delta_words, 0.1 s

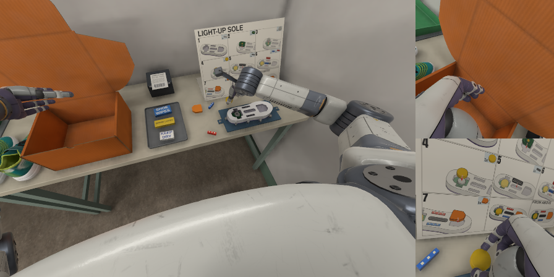R 101 501 522, -24 97 9, 32 0 95, 17, tips 15 24 124, 15 68 125, 6 43 66, -10 40 59, -21 39 53. L -434 305 338, 45 55 71, 89 -26 -36, 96, tips 15 12 123, 21 -106 124, 4 -106 125, -13 -107 122, -28 -104 102. Base. Camera 565, 0 85 52, 100 0 0

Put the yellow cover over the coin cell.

R right 16 up 1 near 31 ccw 20 close 15t501511497i502489497m500500498r500501499l500501499 L right 0 tipaway 0 B500500500
